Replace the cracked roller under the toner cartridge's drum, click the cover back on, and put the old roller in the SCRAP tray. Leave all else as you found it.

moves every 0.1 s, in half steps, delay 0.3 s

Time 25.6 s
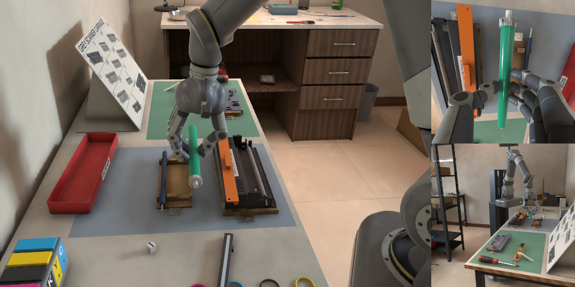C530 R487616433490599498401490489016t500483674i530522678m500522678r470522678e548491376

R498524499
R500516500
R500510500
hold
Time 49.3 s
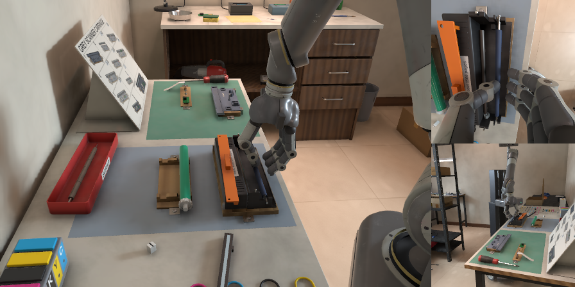C530 R532624439490599499599510511013t500482675i530517677m500518678r470517678e555487370

R503522499498500499500
R504520500e498506514
hold
Rt500499502
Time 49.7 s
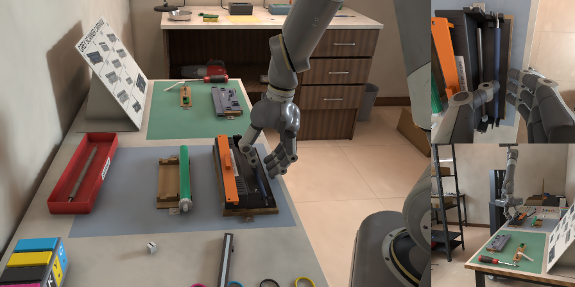C530 R532626439489599499599511511014t500481675i530518678m500518678r470517678e554487372

hold
R504516500
R504506500
R504492500t500499502
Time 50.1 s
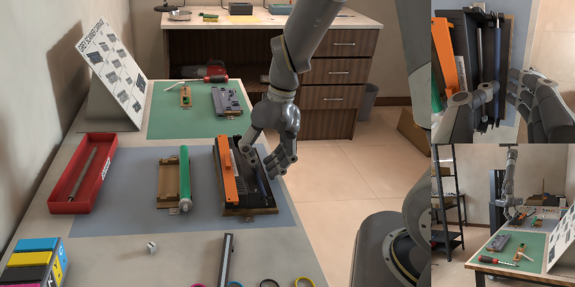C530 R532626439488599499599512511014t500481675i530518678m500518678r470517678e555487372

R503468499t500500502
R498446499t500495501i500504499m500505500r500505500
R483438499t500492499i500508499m500509500r500509500
R467444501i500508500
